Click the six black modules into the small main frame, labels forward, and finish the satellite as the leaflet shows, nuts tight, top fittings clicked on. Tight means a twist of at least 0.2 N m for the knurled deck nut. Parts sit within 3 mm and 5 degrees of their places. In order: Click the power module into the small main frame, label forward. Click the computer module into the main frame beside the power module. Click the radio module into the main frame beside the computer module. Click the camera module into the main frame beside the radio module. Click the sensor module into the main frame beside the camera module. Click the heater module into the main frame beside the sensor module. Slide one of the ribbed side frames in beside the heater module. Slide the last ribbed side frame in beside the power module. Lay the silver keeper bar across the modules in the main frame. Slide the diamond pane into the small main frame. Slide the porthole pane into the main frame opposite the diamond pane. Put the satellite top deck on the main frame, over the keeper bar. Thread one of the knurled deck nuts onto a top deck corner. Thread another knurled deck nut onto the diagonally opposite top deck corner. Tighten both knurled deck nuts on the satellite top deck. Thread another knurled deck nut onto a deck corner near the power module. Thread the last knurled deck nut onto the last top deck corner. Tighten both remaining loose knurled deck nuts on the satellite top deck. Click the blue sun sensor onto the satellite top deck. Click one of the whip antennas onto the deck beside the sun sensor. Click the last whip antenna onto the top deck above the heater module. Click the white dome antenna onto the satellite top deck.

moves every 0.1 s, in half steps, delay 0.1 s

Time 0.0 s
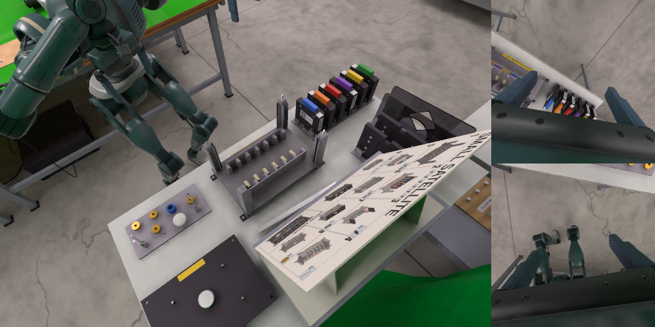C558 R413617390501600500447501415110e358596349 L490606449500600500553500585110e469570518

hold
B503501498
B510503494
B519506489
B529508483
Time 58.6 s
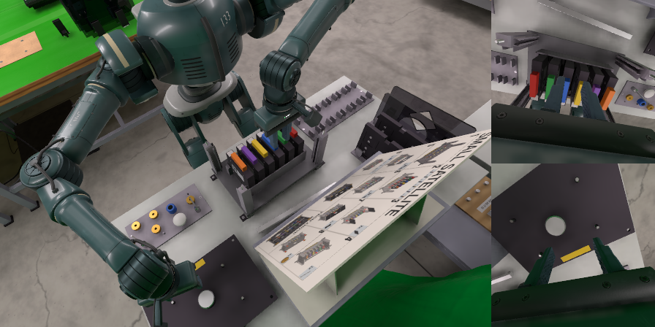C558 R449666268501600500406501465063e389608316 L515640352500600500418500442028e554570415

L631504512
L633502514
L631504514
L631504512
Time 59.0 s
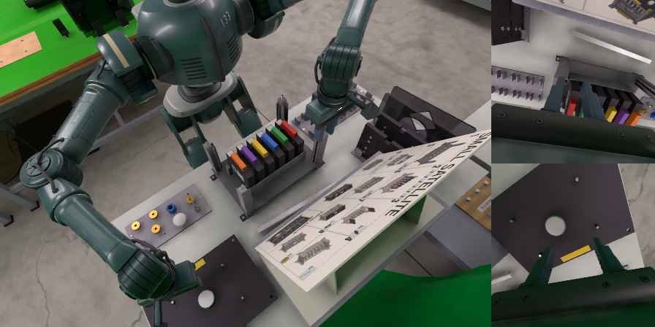C558 R449666268501600500406501465063e389608316 L543641355500600500418500442028e564574427

L631504514
L629504514
L624508511e517518519
L612516510e511518509
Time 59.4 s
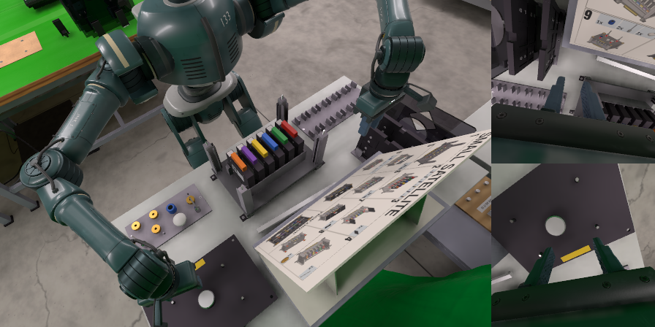C558 R449666268501600500406501465063e389608316 L570642359500600500418500442028e569579433

L582538508
L550556506
L524552502
L508534499
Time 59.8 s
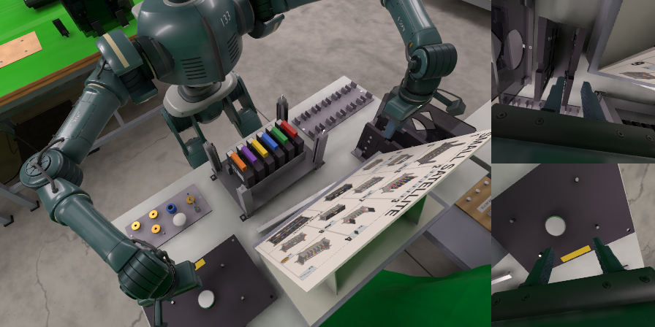C558 R449666268501600500406501465063e389608316 L583651361500600500418500442028e571585434

L500520498
L498510500
L498504500
hold
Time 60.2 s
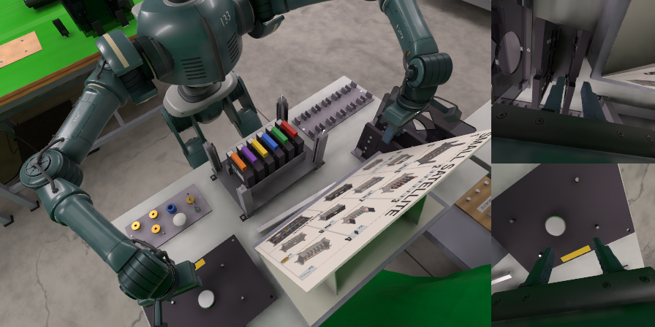C558 R449666268501600500406501465063e389608316 L583654360500600500419500442028e571586433

hold
L500510500
L500522500
L500536500
L500540500
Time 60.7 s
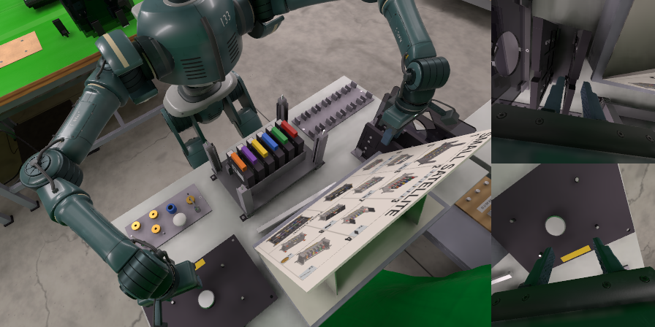C558 R449666268501600500406501465063e389608316 L583657360500600500418500442028e571587433

L500534500
L500524500
L500512500
L500506500
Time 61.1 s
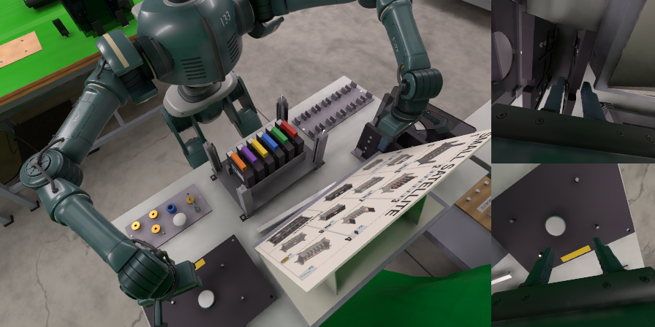C558 R449666268501600500406501465063e389608316 L583664360500600500419500442028e572590432

L500504500
hold
hold
hold
L500500500500500500472
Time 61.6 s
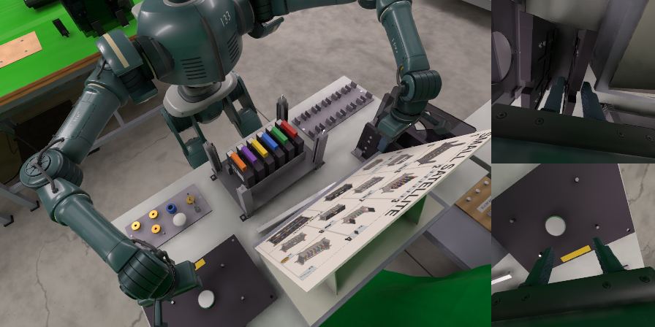C558 R449666268501600500406501465063e389608316 L583664360500600500418500442028e572590432

hold
hold
hold
hold
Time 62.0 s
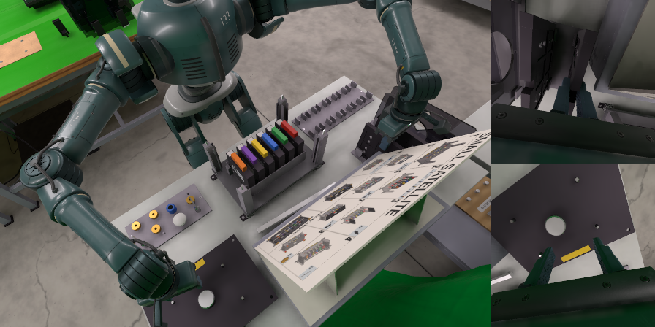C558 R449666268501600500406501465063e389608316 L583664360500600500418500442012e572590432

hold
L500492500
L500480500
L500458498
L500432500
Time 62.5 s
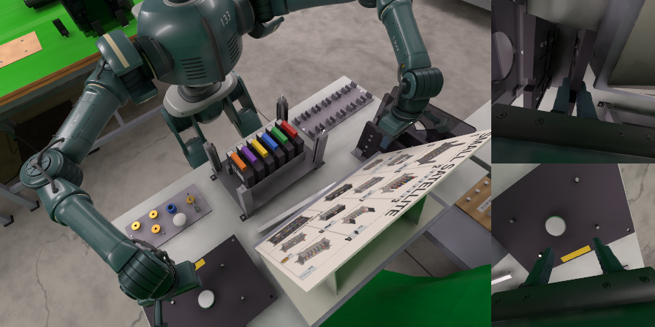C558 R449666268501600500406501465063e389608316 L583662360500600500418500442012e572590432

L500404500
L500386500e486450505
L500376500e482446501
L498372500e478448496
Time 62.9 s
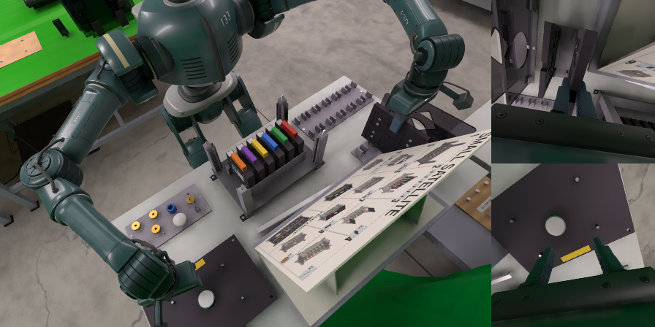C558 R449666268501600500406501465063e389608316 L583641360500600500419500442012e570582434

L498376500
L498376500
L480384497
L452398492
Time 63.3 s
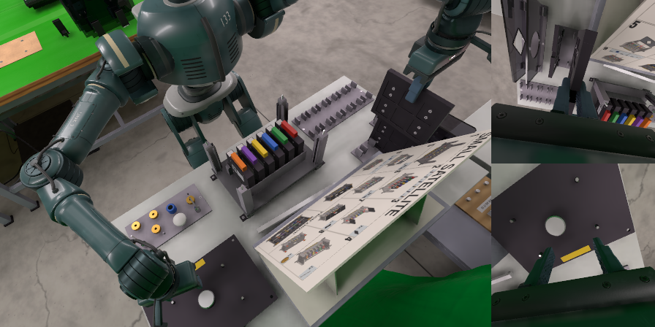C558 R449666268501600500406501465063e389608316 L583614360500600500419500442012e565572433

L423428488
L397464484
L381492483
L377502483e475474488
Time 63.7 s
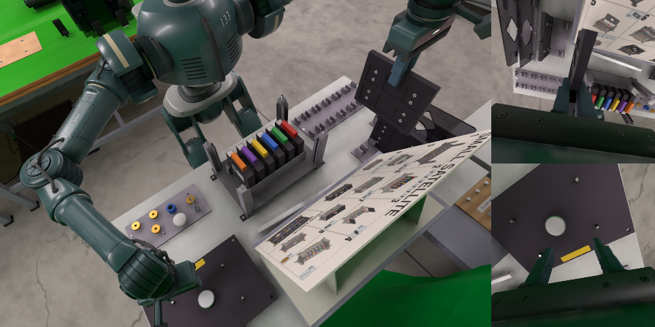C558 R449666268501600500406501465063e389608316 L561602356501600500419501442012e559564430

L377504481
L375504481
L375504483
L377504483
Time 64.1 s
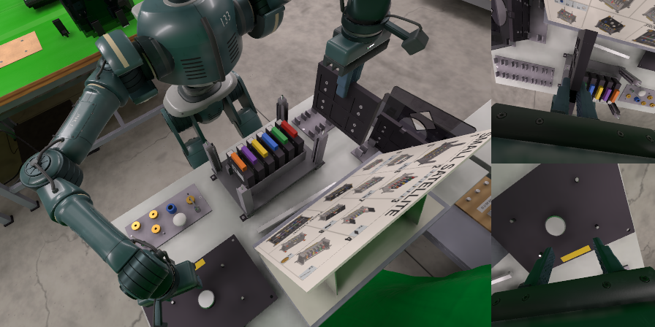C558 R449666268501600500406501465063e389608316 L535603352501600500419501442012e552559424

L377504481
L375504481
L375504483e437482457
L377504483e431484459
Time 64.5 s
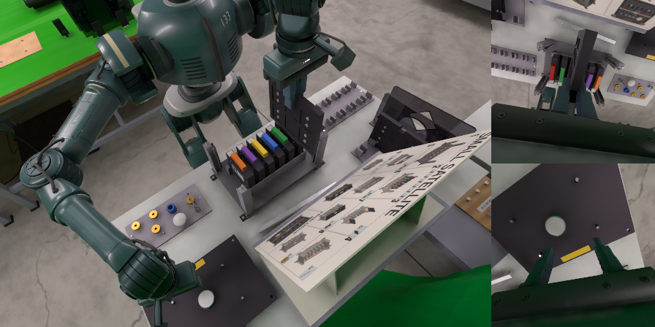C558 R449666268501600500406501465063e389608316 L508604348501600500419501442012e540555415

L377504483e427490456
L379504481e423496456
L383514483e423502458
L393528484e429508461
